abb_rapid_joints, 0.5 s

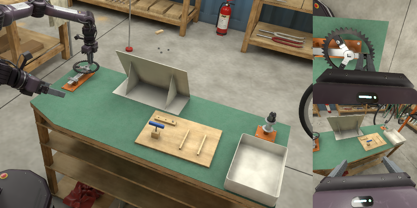R joints 7 80 26 140 -67 3 -85, 451 -210 1260, 66 45 -59, 67 -72 20, 110. L joints 70 69 -88 54 -71 4 50, 447 596 909, 0 0 -100, 44 90 0, 9. Torso joints 826. Base. Camera 777 -1213 1992, 5 79 -61, 100 0 7
T_ROB_R: MoveAbsJ [6.8,80.1,26.3,139.6,-67.4,3.4,-85.4], vmax, fine, tool0;
T_ROB_R: g_MoveTo 110.0;
T_ROB_L: MoveAbsJ [69.7,68.8,-88.4,54.0,-71.5,4.1,49.7], vmax, fine, tool0;
T_ROB_L: g_MoveTo 8.5;
Set_torso [825.7];
Set_base [0.0,0.0,0.0];

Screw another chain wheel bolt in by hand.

T_ROB_R: MoveAbsJ [6.6,79.8,26.3,139.6,-67.4,3.2,-85.6], vmax, fine, tool0;
T_ROB_L: MoveAbsJ [76.0,68.3,-99.2,54.8,-68.7,8.3,-9.0], vmax, fine, tool0;
T_ROB_L: g_MoveTo 5.7;
Set_torso [826.8];
